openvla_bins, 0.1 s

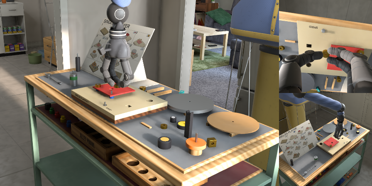R -82 -28 1249, -3 94 34, -66 -27 70, 11, tips 0 -18 159, 15 14 160, -15 15 161. Base. Camera 500, 3 -94 -33

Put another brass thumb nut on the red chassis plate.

127 127 130 128 114 123 0 128 128 128 128 128 128 128 128 128 128 128 128
